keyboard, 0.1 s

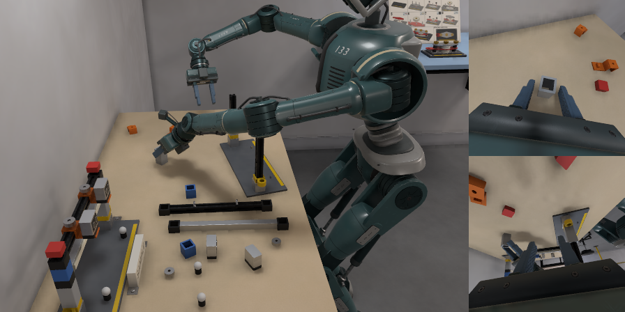R -109 594 1405, 17 76 -63, 96 0 27, 44. L -247 683 1201, -59 68 44, 60 0 80, 48. Base. Camera 734, -1 51 86, 100 1 0

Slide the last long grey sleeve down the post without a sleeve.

L> f1
